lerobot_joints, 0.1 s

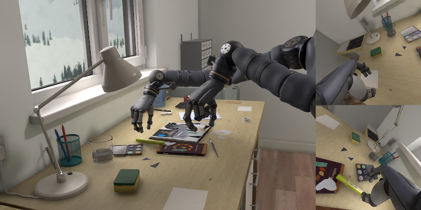R joints 55 50 -42 62 85 -63 -38, 655 -403 72, 4 3 -100, 82 57 5, 37, tips 15 21 124, 24 73 125, 6 73 125, -10 40 66, -21 39 59. L joints 79 12 -69 93 48 -99 69, 565 -19 189, -9 0 -100, -100 0 9, 41, tips 15 -19 124, 24 -75 125, 6 -75 125, -10 -40 66, -21 -39 59. Torso joints 605. Camera 925 796 474, -26 -93 -24, -96 28 -4
{"right_j1.pos": 54.8, "right_j2.pos": 50.1, "right_j3.pos": -42.3, "right_j4.pos": 62.2, "right_j5.pos": 85.2, "right_j6.pos": -62.8, "right_j7.pos": -38.0, "right_grip.pos": 38, "right_thumb_x.pos": 15.2, "right_thumb_y.pos": 20.8, "right_thumb_z.pos": 124.0, "right_index_x.pos": 23.6, "right_index_y.pos": 72.5, "right_index_z.pos": 125.2, "right_middle_x.pos": 6.0, "right_middle_y.pos": 72.7, "right_middle_z.pos": 125.0, "right_ring_x.pos": -9.7, "right_ring_y.pos": 40.1, "right_ring_z.pos": 66.3, "right_little_x.pos": -21.4, "right_little_y.pos": 39.2, "right_little_z.pos": 59.5, "left_j1.pos": 78.5, "left_j2.pos": 12.5, "left_j3.pos": -69.3, "left_j4.pos": 93.1, "left_j5.pos": 47.7, "left_j6.pos": -99.1, "left_j7.pos": 69.1, "left_grip.pos": 43, "left_thumb_x.pos": 15.1, "left_thumb_y.pos": -18.9, "left_thumb_z.pos": 124.4, "left_index_x.pos": 23.6, "left_index_y.pos": -74.9, "left_index_z.pos": 125.4, "left_middle_x.pos": 6.0, "left_middle_y.pos": -74.8, "left_middle_z.pos": 125.3, "left_ring_x.pos": -9.7, "left_ring_y.pos": -40.4, "left_ring_z.pos": 66.2, "left_little_x.pos": -21.4, "left_little_y.pos": -39.5, "left_little_z.pos": 59.2, "t1.pos": 605.4}

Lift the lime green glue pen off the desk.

{"right_j1.pos": 54.3, "right_j2.pos": 49.4, "right_j3.pos": -42.0, "right_j4.pos": 60.1, "right_j5.pos": 85.6, "right_j6.pos": -62.2, "right_j7.pos": -40.1, "right_grip.pos": 31, "right_thumb_x.pos": 15.2, "right_thumb_y.pos": 25.8, "right_thumb_z.pos": 124.0, "right_index_x.pos": 23.6, "right_index_y.pos": 69.5, "right_index_z.pos": 125.2, "right_middle_x.pos": 6.0, "right_middle_y.pos": 69.7, "right_middle_z.pos": 124.9, "right_ring_x.pos": -9.8, "right_ring_y.pos": 40.2, "right_ring_z.pos": 66.5, "right_little_x.pos": -21.2, "right_little_y.pos": 39.2, "right_little_z.pos": 59.8, "left_j1.pos": 78.5, "left_j2.pos": 12.4, "left_j3.pos": -69.3, "left_j4.pos": 92.9, "left_j5.pos": 47.7, "left_j6.pos": -99.0, "left_j7.pos": 69.1, "left_grip.pos": 43, "left_thumb_x.pos": 15.2, "left_thumb_y.pos": -18.8, "left_thumb_z.pos": 124.4, "left_index_x.pos": 23.7, "left_index_y.pos": -74.9, "left_index_z.pos": 125.0, "left_middle_x.pos": 6.0, "left_middle_y.pos": -74.9, "left_middle_z.pos": 125.4, "left_ring_x.pos": -9.7, "left_ring_y.pos": -40.4, "left_ring_z.pos": 66.4, "left_little_x.pos": -21.2, "left_little_y.pos": -39.5, "left_little_z.pos": 59.1, "t1.pos": 605.4}
